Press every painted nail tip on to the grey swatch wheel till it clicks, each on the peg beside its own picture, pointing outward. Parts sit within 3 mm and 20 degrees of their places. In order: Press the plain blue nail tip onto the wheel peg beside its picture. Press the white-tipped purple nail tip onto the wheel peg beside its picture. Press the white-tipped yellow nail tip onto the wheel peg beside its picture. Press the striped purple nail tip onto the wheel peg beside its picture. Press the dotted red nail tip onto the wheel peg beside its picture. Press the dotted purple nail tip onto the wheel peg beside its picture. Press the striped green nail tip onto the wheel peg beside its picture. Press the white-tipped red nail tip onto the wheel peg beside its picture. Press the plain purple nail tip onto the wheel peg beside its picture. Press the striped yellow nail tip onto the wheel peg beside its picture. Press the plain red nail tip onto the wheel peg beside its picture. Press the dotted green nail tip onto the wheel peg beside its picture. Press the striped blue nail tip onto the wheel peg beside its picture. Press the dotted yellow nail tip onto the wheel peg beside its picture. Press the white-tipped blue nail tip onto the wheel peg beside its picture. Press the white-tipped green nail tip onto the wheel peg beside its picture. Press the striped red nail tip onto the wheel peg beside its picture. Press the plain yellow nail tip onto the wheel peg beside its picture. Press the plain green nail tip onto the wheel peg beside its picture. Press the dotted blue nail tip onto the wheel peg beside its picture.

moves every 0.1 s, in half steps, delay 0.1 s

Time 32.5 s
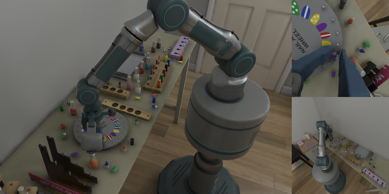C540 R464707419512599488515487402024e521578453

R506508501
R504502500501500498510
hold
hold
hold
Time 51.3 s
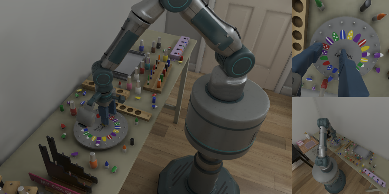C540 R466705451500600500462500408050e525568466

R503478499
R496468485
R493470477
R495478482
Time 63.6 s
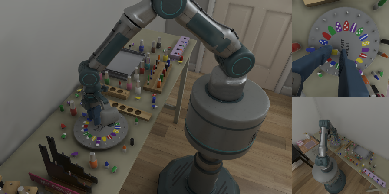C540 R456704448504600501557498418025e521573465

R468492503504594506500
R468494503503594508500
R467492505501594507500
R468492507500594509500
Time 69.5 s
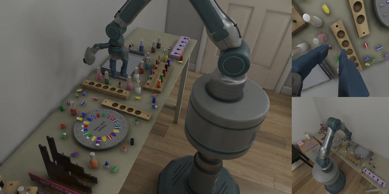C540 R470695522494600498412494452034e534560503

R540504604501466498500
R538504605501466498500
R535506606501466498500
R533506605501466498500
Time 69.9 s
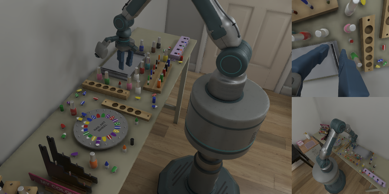C540 R477696544496600496427494432034e537561514

R530506606500468500500
R528506607500468500500
R525506608500468500500
R523506607500466500500
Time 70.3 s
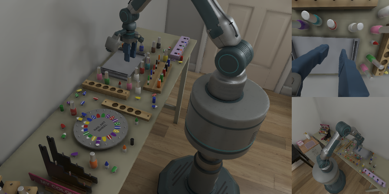C540 R483697566497600495445494417034e539565527

R521506608500468500500
R520504610500468500500
R517506611500468500500
R513506611500468500500
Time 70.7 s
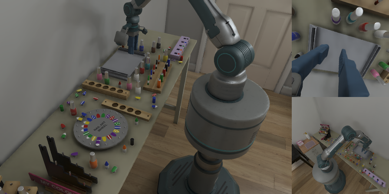C540 R487699589498600493466493406034e541573539

R511506611500468500500
R509506610502468501500
R509506610502468501500
R505508608500470500500
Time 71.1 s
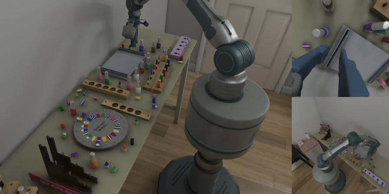C540 R489701612500600492488492401034e542586552

R503518605499472502500
R501528595499474502500
R500534566502482501500
R499534537502490501500
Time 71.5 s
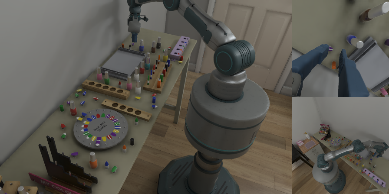C540 R490705633501600490508490401034e541608564

R499520513
R499506502
hold
hold
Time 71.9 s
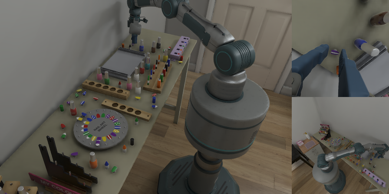C540 R490710637501600491511491401034e541618567

hold
hold
R500498496
R498498495
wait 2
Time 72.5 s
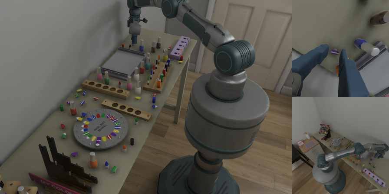C540 R489710636501600491511491401034e541618567

hold
R502512492502498501500
R501526489502496501500
R501526494
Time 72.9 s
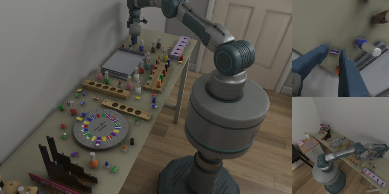C540 R489712636501600491512491401034e541618567

R500514500
hold
hold
hold
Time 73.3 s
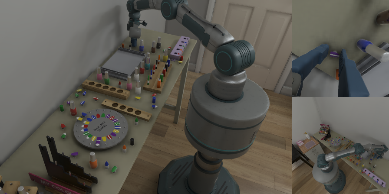C540 R489715636501600491513491401034e540621567

R502496496500500500466
hold
hold
hold
hold
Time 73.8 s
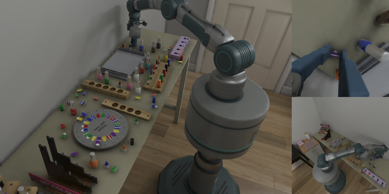C540 R489715636501600491513491401025e541621567

hold
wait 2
R501460483500496500500
R501426465502490501500
R500416438502480501500
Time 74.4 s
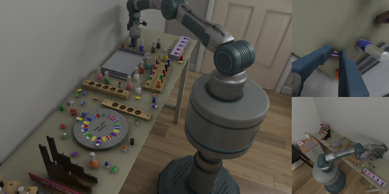C540 R489713635501600491513491401025e541618566

R501440412502472501500
R500464394500466500500
R500478384500462500500
R502486380500460500500
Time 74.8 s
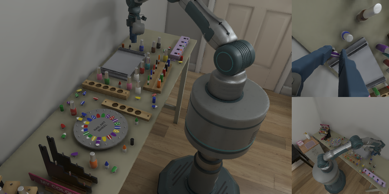C540 R489700620501600494531494405025e541593556

R500488379500460500500
R499488381500460500500
R499488381500460500500
R500488384500460500500
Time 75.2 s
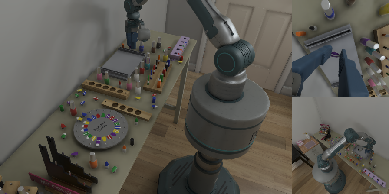C540 R489698593502600496560495420025e541574540

R500488384500460500500
R499488383500460500500
R498488385500460500500
R498488385500460500500
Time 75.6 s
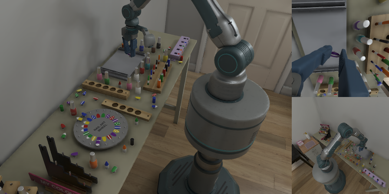C540 R488696572503600497578496438025e541566530

R500488385500460500500
R500488385498460499500
R498488385499460497500
R497488386499460497500
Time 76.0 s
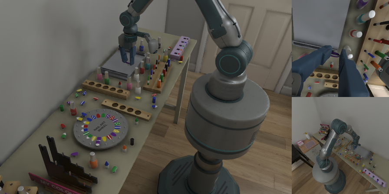C540 R488694548504600499593496462025e541559517

R497490386500460500500
R497496386500460500500
R497504386498460499500
R496510388499460497500
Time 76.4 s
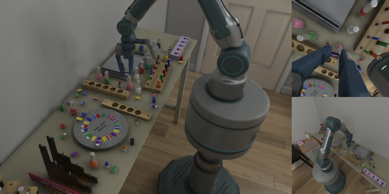C540 R487693525505600502599496490025e541555504

R496514388499462497500
R494516387498462499500
R496516388498460499500
R496516388499460497500
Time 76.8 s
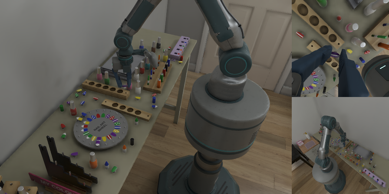C540 R486696501506600503598494518025e538555492

R494516387499460497500
R494516389497462497500
R495518396496464498500
R495518419496472498500
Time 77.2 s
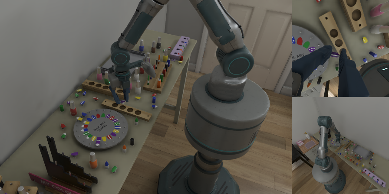C540 R484700478507600506589491546025e535557479

R498516446498480499500
R500508476
hold
hold
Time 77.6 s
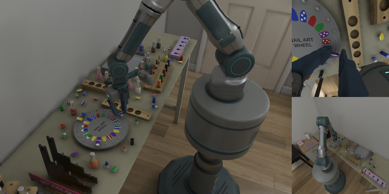C540 R483703465507600506580491559025e532560472

R502498501
hold
hold
hold
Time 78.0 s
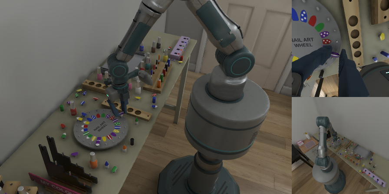C540 R483703465507600505581491558025e532560472

R503498503
hold
hold
hold
R504502502
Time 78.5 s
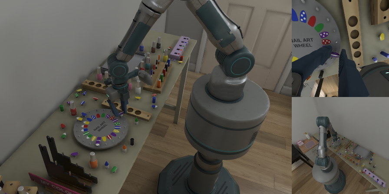C540 R483703466507600505581491558025e532560472

R504508502
hold
hold
hold
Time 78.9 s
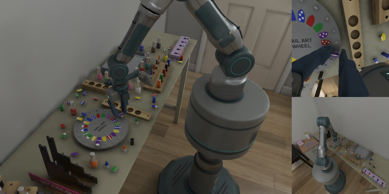C540 R484705466507600505581491558025e531561472

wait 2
R503504499
R503508499
R502512501
R504510502
